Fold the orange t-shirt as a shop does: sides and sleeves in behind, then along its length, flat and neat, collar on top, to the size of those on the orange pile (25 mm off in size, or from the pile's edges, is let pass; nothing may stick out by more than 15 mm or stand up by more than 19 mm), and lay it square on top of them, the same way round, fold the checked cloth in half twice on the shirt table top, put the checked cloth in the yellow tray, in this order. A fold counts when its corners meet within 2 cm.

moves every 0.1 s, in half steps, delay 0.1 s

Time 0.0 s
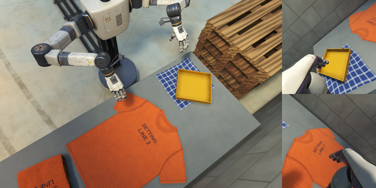C566 R474737358500600500557500418096t515488623i521606624m504606625r487607622l472604602e376692387 L565731439500600500443500582096t515512623i521394624m504394625r487393622l472396602e583715530

hold
B505500500
B518500500
B531500500
B535499500
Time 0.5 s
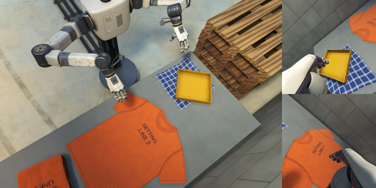C566 R476736355500600499557499418096t515488623i521606624m504606625r487607622l472604602e378692385 L567730437500600499443501582096t515512623i521394624m504394625r487393622l472396602e584715528

B527499500
B512500502
B501500513
B498500530
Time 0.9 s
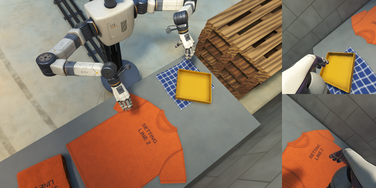C566 R483738345500600501557501418096t515488623i521606624m504606625r487607622l472604602e385692375 L574732427500600501443499582096t515512623i521394624m504394625r487393622l472396602e590715518

B499500547
B500500555
B500500554
B500500544
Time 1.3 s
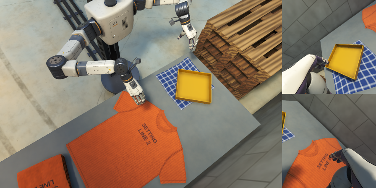C566 R504737353500600500568500427096t515488623i521606624m504606625r487607622l472604602e400692369 L582731446500600500432500573096t515512623i521394624m504394625r487393622l472396602e587715536

B500500527
hold
hold
hold
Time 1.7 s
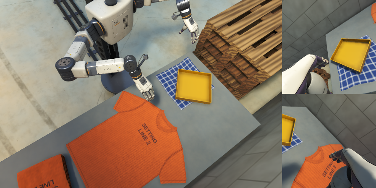C566 R513737357500600500573500432096t515488623i521606624m504606625r487607622l472604602e412692365 L585731456500600500427500568096t515512623i521394624m504394625r487393622l472396602e583715549

hold
hold
hold
R500508500e500508500 L500508500e500508500
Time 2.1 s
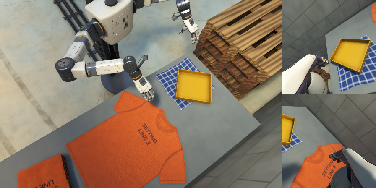C566 R513737357500600500573500431096t515488623i521606624m504606625r487607622l472604602e412692365 L585731456500600500427500569096t515512623i521394624m504394625r487393622l472396602e583715548

R499522498e500522500 L499522498e500522500
R500540500e500538500 L500538500e500538500
R500550500e500548500 L500550500e500548500
R502560499e502552499 L502560499e499554503
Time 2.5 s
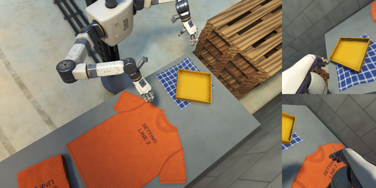C566 R513743357500600500573500431096t515488623i521606624m504606625r487607622l472604602e411696365 L585736456500600500427500568096t515512623i521394624m504394625r487393622l472396602e583719548

R502554499e500550500 L502556499e499550503
R500550500e500548500 L500550500e499548503
R500544500e500548500 L500544500e500546500
R500546500e500546500 L500546500e500546500
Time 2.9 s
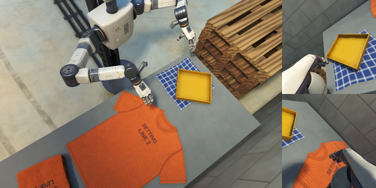C566 R513754357500600500573500431096t515488623i521606624m504606625r487607622l472604602e412706365 L585748456500600500427500569096t515512623i521394624m504394625r487393622l472396602e583729549

R500544500e500546500 L500544500e500546500
R500536500e500542500 L500536500e501544497
R500520500e501528502 L500520500e501530497
hold
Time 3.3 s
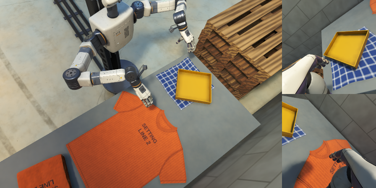C566 R513762357500600500573500431096t515488623i521606624m504606625r487607622l472604602e412716365 L585755455500600500427500568096t515512623i521394624m504394625r487393622l472396602e583738548

hold
hold
hold
hold
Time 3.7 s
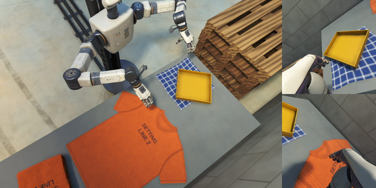C566 R513762357500600500573500431096t515488623i521606624m504606625r487607622l472604602e412717365 L585756456500600500427500568096t515512623i521394624m504394625r487393622l472396602e583740548

R488504491500502500500t500506501i500494501m500493500r500493500l500495503 L494504490t500494501i500506501m500507500r500507500l500505503
R477506481t500511501i500488501m500488500r500488500l500491505 L490506478500502500500t500489501i500512501m500512500r500512500l500509505
R462508467500504500500t500511501i500486501m500488500r500488500 L480510463t500489501i500514501m500512500r500512500
R451508457500506500500t500513500i500488500m500488500r500488500l501490504 L475512450500504500500t500487500i500512500m500512500r500512500l501510504
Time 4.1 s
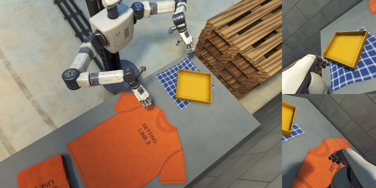C566 R510762354500600500572500431086t515496624i521596626m504598625r488598622l472598606e409718365 L584756453500600500428500569086t515504624i521404626m504402625r488402622l472402606e583740546

R436510447500508500500t500512500i500489500m500488500r500488500l501490503 L468514438500504500500t500488500i500511500m500512500r500512500l501510503
R426514437500510500500t500512500i500489500m500488500r500488500l500491502 L464516428500506500500t500488500i500511500m500512500r500512500l501509502
R420514431500510500500t500512500i500489500m500488500r500488500l500493501e435526515 L460520421500506500500t500488500i500511500m500512500r500512500l500507501
R420514431500510500500i500497500m500499500r500495500l500495500e437522519 L459520419500506500500i500503500m500501500r500505500l500505500
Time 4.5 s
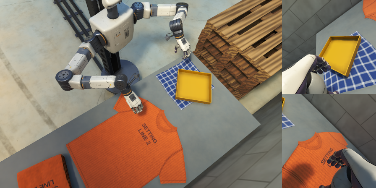C566 R497765343500600500568500426058t515510624i521582626m504583625r488583622l473586609e398723366 L577760440500600500430500572058t515490624i521418626m504417625r488416622l473414609e585741533

R420514431500510500500t500502500i500496500m500496500r500496500l500496500 L459520422500506500500t500498500i500504500m500504500r500504500l500504500
R420516431500512500500i500499500m500499500l500495500 L459518422500506500500i500501500m500501500r500502500l500504500
R420514431500510500500t501511498i500492499m500494499r500498500 L460518421499506498500t501489498i500508499m500506499e488500421
R420514431500510500500t500502500i500499500m500498500l500498500e460520519 L460520421t500498500i500501500m500502500l500502500e483498424
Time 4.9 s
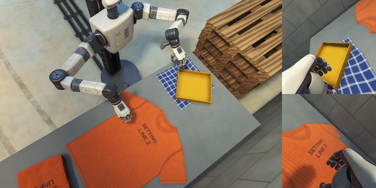C566 R481768329500600500562500421049t515514624i521578626m504579625r488578622l473580609e387728370 L569763423500600501433499574049t515486624i521422626m504421625r488422622l473419609e584742517

R421514433500510500500t500510499i500495499m500497499 L461518423498506501500t500490499i500505499m500503499
R421512433498510501500t499496501i500503501m500500501 L460516421498506501500t499504501i500497501m500500501
R418516432498510501500i500502500 L460522421500506500500i500498500
R420514431500510500500 L460518421500506500500
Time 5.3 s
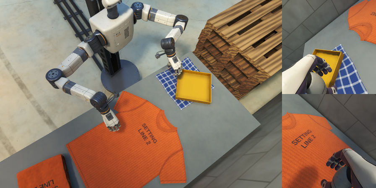C566 R464770315500600500557500418040t515521624i521575625m504576625r488577622l473579609e379732374 L561767407500600500436500577040t515479624i521425625m504424625r488422622l473420609e581742501

R420514431500512500500 L460518421499506498500
R421514433498512501500 L460520424499506498500e464498431
R421514433498510501500e490506506 L459520422497506499500e463498434
R421514433500510500500e493500504 L461518423498506501500
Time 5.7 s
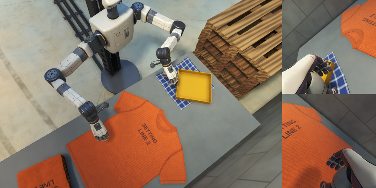C566 R448773301500600500550500413044t515517625i521577625m504577626r488577622l473579609e375736376 L553771391500600501439500580045t515483625i521423625m504423626r488422622l473420609e574743486

R420512431500510500500 L460516421
R421516433498510501500 L461520423500504500500
R421514433498510501500 L460520421499506498500
R420514431500512500500 L460520421499506498500
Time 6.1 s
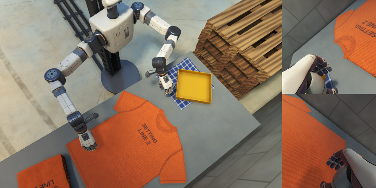C566 R432776287500600500544500410044t515517625i521577625m504577626r488577622l473579609e375736376 L545775375500600501442499582045t515483625i521423625m504423626r488422622l473420609e564743472

R420514431500512500500 L459518422498506501500e440484445
R424514434498510501500 L460518424498506501500e438468446
R430512441498508501500 L468514433
R444510452498508501500 L472512445499504498500
